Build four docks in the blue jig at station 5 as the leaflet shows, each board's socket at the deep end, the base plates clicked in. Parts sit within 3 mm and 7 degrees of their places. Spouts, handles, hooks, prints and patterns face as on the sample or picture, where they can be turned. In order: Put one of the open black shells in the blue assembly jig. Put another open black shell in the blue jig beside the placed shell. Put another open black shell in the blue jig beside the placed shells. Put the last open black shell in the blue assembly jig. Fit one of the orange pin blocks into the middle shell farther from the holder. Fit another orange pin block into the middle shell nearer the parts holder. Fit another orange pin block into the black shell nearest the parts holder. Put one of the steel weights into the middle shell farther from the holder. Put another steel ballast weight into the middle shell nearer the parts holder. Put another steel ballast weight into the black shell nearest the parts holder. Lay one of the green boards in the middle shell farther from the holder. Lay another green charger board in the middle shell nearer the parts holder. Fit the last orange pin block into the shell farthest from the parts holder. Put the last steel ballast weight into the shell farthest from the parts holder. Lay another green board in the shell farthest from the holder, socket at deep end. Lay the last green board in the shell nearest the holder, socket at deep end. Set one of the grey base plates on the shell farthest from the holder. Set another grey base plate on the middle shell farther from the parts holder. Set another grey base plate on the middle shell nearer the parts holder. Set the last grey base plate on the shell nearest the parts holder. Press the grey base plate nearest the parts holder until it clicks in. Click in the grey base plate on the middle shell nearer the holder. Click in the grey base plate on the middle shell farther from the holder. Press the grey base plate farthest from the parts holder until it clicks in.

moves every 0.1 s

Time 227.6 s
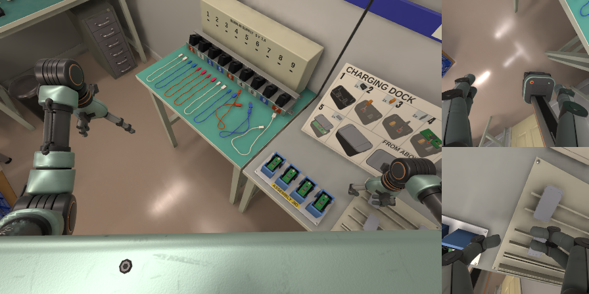C561 R625693302503600496593496465043t500469630i512530631m488529631e615603232 L406649348500600500600500501126t500575645i512426647m488426647e408616272

R529502503502519500500
R532504503502520500500
R531508503502518501500
R530515503501514500500
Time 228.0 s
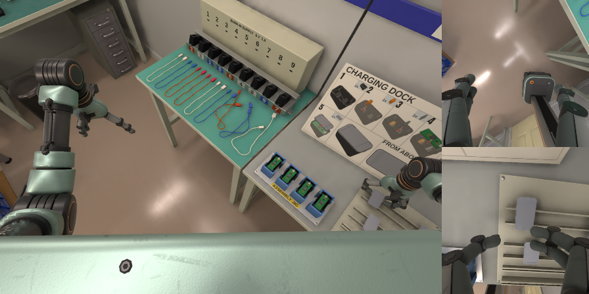C561 R640695304501600499578498438043t500469630i512530631m488529631e616602236 L406649348500600500600500501126t500575645i512426647m488426647e408616272

R523519502500509500500
R512516501
R503510500
hold
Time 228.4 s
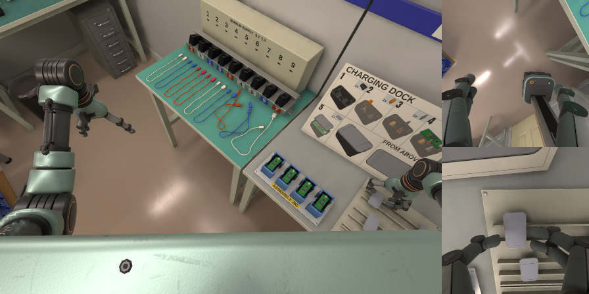C561 R646702305501600498573498432043t500469630i512530631m488529631e613605243 L406649348500600500600500501126t500575645i512426647m488426647e408616272

R499501498
hold
hold
hold
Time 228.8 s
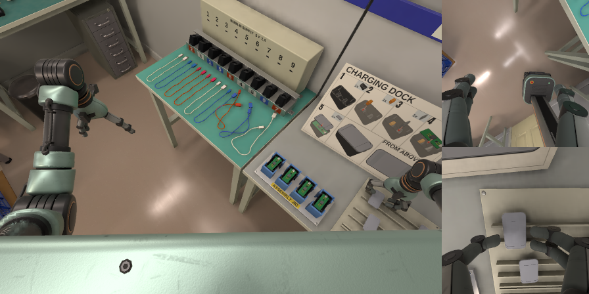C561 R646702305501600498573498432043t500469630i512530631m488529631e613606243 L406649348500600500600500501126t500575645i512426647m488426647e408616272

hold
R499502499
R498507499
R498509498
R499508499
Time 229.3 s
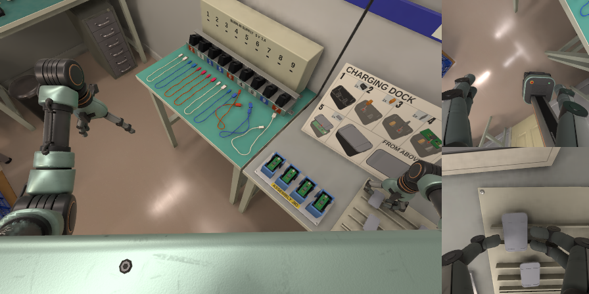C561 R646705304501600498573498432043t500469630i512530631m488529631e611607245 L406649348500600500600500501126t500575645i512426647m488426647e408616272

R500505499
hold
R500500499
hold
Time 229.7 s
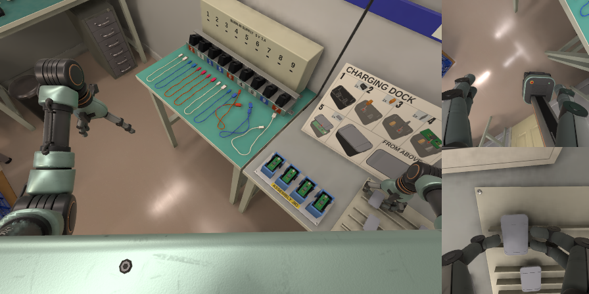C561 R646707304501600498573498432043t500469630i512530631m488529631e610608246 L406649348500600500600500501126t500575645i512426647m488426647e408616272

hold
hold
Rt500508500i500493500m500493500
Rt500505500i500497500m500497500
Rt500502499m500498499
